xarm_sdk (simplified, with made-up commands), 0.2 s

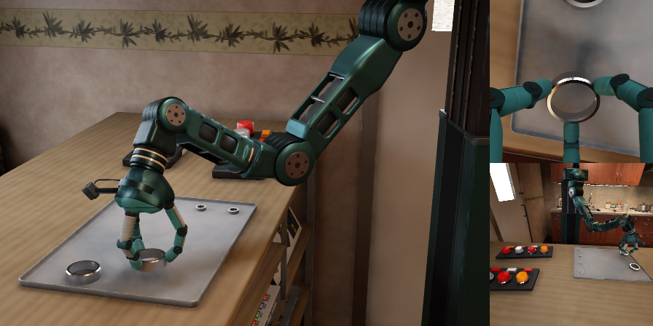R 546 266 892, 0 0 -100, -49 -87 0, 52, tips 0 -31 151, 30 17 151, -31 18 152. Base. Camera 390 1317 1405, -1 -95 -31, -100 2 -1
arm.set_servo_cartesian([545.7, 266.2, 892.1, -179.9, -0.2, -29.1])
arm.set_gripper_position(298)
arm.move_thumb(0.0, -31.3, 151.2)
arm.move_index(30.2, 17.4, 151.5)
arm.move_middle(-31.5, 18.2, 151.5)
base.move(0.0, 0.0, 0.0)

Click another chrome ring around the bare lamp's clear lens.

arm.set_servo_cartesian([552.2, 225.1, 906.0, -180.0, -0.2, -32.6])
arm.set_gripper_position(211)
arm.move_thumb(0.0, 7.7, 128.2)
arm.move_index(-17.8, -10.0, 114.2)
arm.move_middle(17.4, -9.8, 114.0)
base.move(-0.1, 0.0, 0.0)
